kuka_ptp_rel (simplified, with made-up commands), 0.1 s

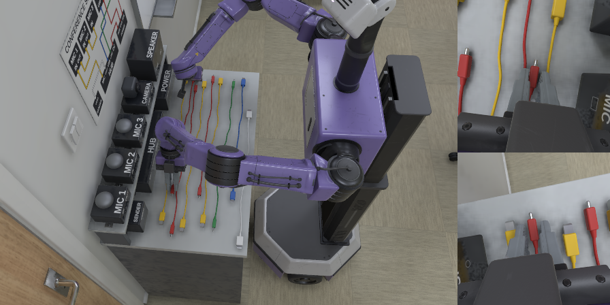R joints 100 40 54 90 48 101 -68, 529 -334 18, -2 -50 -87, -100 4 0, 20. L joints 102 5 46 73 72 96 -60, 549 139 20, 1 50 -87, 100 -3 0, 15. Torso joints 722. Base. Camera 308 730 1271, 4 -50 -86, -100 -6 -1

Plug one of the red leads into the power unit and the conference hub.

R: PTP_REL {A1 -0.03, A2 0.00, A3 0.00, A4 -0.07, A5 0.03, A6 -0.04, A7 -0.05}
L: PTP_REL {A1 -0.08, A2 -0.03, A3 -0.02, A4 -0.08, A5 -0.01, A6 -0.02, A7 -0.01}
L: GRIP(14.9)
